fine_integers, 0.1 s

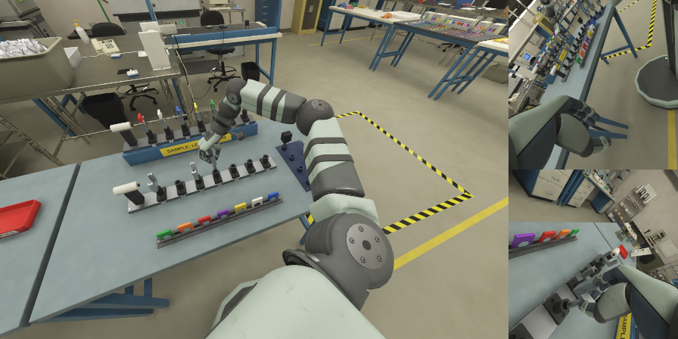R 541 -216 138, 0 0 -100, 21 98 0, 12, tips 13 26 104, 17 51 105, 3 51 104, -11 50 102. L 197 482 159, -8 9 -99, -61 79 12, 30, tips 13 -18 104, 17 -60 105, 3 -60 105, -11 -61 103. Base. Head -41 50. Camera 112 -50 603, 48 -42 -77, -66 -75 0
54127,-21635,13764,-3384,-31233,-37,1212,1268,2648,10381,1699,5098,10522,331,5143,10361,-1052,4959,10181,19718,48178,15885,9955,-29238,-1768,2965,1277,-1800,10445,1747,-6017,10536,292,-6033,10549,-1093,-6113,10252,0,0,0,-7152,8796

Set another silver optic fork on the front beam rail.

54103,-21458,12705,-3533,-31250,-135,0,1396,3540,10123,1736,4392,10336,333,5083,10329,-1032,4846,10159,19708,48168,15889,9956,-29239,-1769,2950,1209,-1781,10449,1744,-6043,10536,294,-6052,10555,-1090,-6066,10250,-9,0,5,-7148,8796
